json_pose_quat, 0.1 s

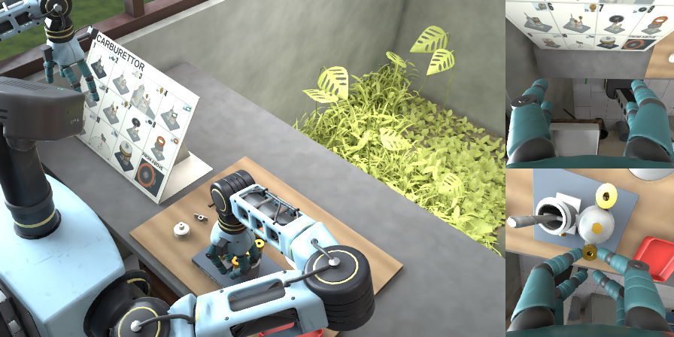R 365 -111 104, 0 -1 -100, 25 -97 1, 18, tips 19 -17 131, 19 17 131, -19 11 130, -19 -11 130. L 371 432 274, 0 0 -100, 0 -100 0, 112, tips 19 66 131, 19 -66 131, -19 -66 131, -19 66 131. Base. Camera -143 -593 1054, 55 48 -69, 69 -73 4
{"right": {"position": [0.365, -0.111, 0.104], "rotation": [0.003, 0.992, 0.127, 0.000], "gripper": 0.018, "thumb": [0.019, -0.017, 0.131], "index": [0.019, 0.017, 0.131], "middle": [-0.019, 0.011, 0.130], "ring": [-0.019, -0.011, 0.130]}, "left": {"position": [0.371, 0.432, 0.274], "rotation": [0.001, 1.000, 0.000, -0.001], "gripper": 0.112, "thumb": [0.019, 0.066, 0.131], "index": [0.019, -0.066, 0.131], "middle": [-0.019, -0.066, 0.131], "ring": [-0.019, 0.066, 0.131]}, "base": [0.000, 0.000, 0.000]}

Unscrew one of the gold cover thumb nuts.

{"right": {"position": [0.370, -0.120, 0.103], "rotation": [0.003, 0.917, 0.400, 0.000], "gripper": 0.001, "thumb": [0.019, -0.005, 0.126], "index": [0.019, -0.003, 0.122], "middle": [-0.019, -0.003, 0.123], "ring": [-0.019, 0.004, 0.122]}, "left": {"rotation": [0.000, 1.000, 0.000, -0.001]}}
